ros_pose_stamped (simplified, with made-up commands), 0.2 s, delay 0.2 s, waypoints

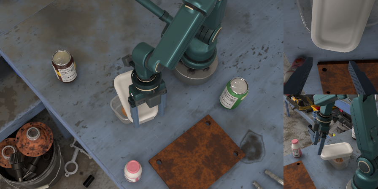R 271 -43 1227, 18 17 -97, -79 61 -3, 65. Camera 572 45 2037, -40 -15 -91, -42 91 3
pose: {position: {x: 0.2706, y: -0.0432, z: 1.2267}, orientation: {x: -0.442, y: 0.889, z: 0.039, w: 0.118}}
gripper: {position: 0.0650}

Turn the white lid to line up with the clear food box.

pose: {position: {x: 0.2701, y: -0.0423, z: 1.2236}, orientation: {x: -0.414, y: 0.901, z: 0.051, w: 0.122}}
